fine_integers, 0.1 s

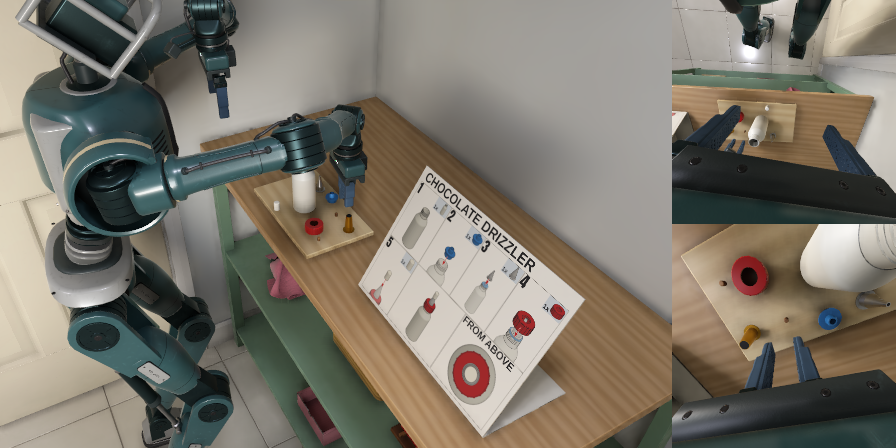R 530 -33 69, 0 -1 -100, -1 100 -1, 26. L 275 88 310, 0 0 -100, 0 100 0, 110. Base. Camera 103 -1169 965, 26 73 -63, 94 -33 0
53007,-3312,6869,140,-31390,103,2581,27493,8793,30951,-5,31403,-5,11000,0,0,0

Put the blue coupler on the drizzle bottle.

53013,-3334,6900,128,-31396,104,2581,27492,8798,30951,-8,31403,-4,11000,1,1,0
